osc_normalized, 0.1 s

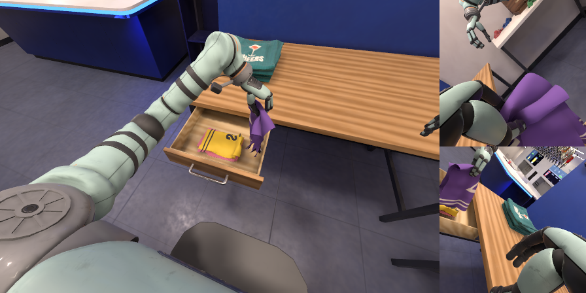R 484 -343 1040, 17 17 -97, 67 71 24, 38, tips 13 14 105, 18 65 105, 3 65 105. L 512 49 988, -1 -13 -99, 0 99 -13, 0, tips 16 -38 102, 13 -50 105, 4 -47 105. Base. Head 20 48. Camera 142 26 1336, 51 23 -83, 34 -94 -5

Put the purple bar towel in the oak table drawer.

[0.000, 0.000, 0.000, 0.000, 0.000, 0.000, 0.06, 0.000, 0.000, 0.000, 0.000, 0.000, 0.000, 0.000, 0.000, 0.000, 0.014, -0.008, -0.071, -0.004, 0.014, 0.000, 0.99, 0.000, 0.000, 0.000, 0.000, 0.000, 0.000, 0.000, 0.000, 0.000, 0.000, 0.000, 0.000, 0.000, 0.000]
